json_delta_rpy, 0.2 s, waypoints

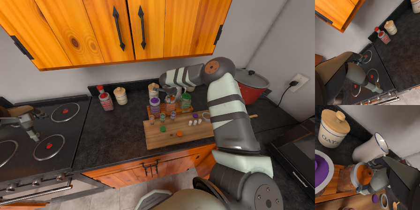R 589 -358 140, 0 0 -100, 61 -79 0, 65, tips 7 4 104, 21 82 106, 6 81 105, -8 36 48. L 472 231 350, 0 0 -100, -100 0 0, 81, tips 13 10 103, 18 -89 104, 3 -89 105, -11 -90 102. Base. Camera 127 -35 668, 62 -29 -73, -43 -90 0

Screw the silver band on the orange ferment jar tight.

{"right": {"position": {"x": -0.2, "y": 0.2, "z": 0.4}, "rotation": {"roll": 0.1, "pitch": 0.0, "yaw": -0.2}, "grip": 0.63, "thumb": {"thumb_x": 9.2, "thumb_y": 26.5, "thumb_z": -1.9}, "index": {"index_x": -1.4, "index_y": -11.5, "index_z": 1.6}, "middle": {"middle_x": -0.4, "middle_y": -15.6, "middle_z": -0.9}, "ring": {"ring_x": 0.0, "ring_y": 1.0, "ring_z": -1.0}}, "left": {"position": {"x": -0.5, "y": 0.0, "z": 0.2}, "rotation": {"roll": 0.0, "pitch": -0.1, "yaw": 0.0}}, "base": {"forward": -0.1, "left": 0.0, "turn_left": 0.0}}
